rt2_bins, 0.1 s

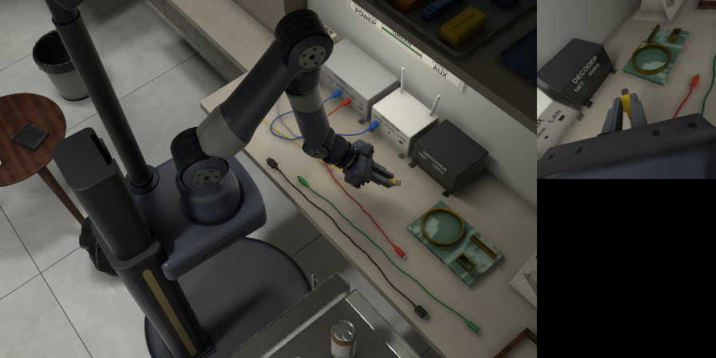R 465 -190 91, 57 -54 -62, -68 -73 0, 15. Camera -165 -816 1418, 24 51 -83, 84 -54 -9

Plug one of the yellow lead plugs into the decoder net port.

0 132 129 129 128 128 143 255
